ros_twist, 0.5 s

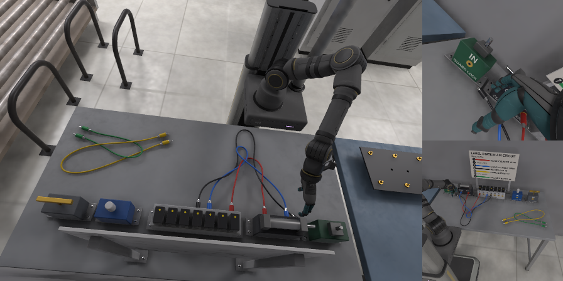R 557 85 72, 0 5 -100, 100 -4 -1, 76, tips 12 -5 105, 20 84 105, 5 84 106. Base. Camera 806 -312 825, -52 6 -85, -7 99 11

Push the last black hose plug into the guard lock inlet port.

twist: {linear: {x: 0.032, y: 0.021, z: -0.047}, angular: {x: -0.02, y: -0.01, z: 0.00}}
gripper: {position: 0.076}
thumb: {thumb_x: 0.000, thumb_y: 0.000, thumb_z: 0.000}
index: {index_x: 0.000, index_y: 0.000, index_z: 0.000}
middle: {middle_x: 0.000, middle_y: 0.000, middle_z: 0.000}
cmd_vel: {linear: {x: 0.000, y: 0.000}, angular: {z: 0.000}}
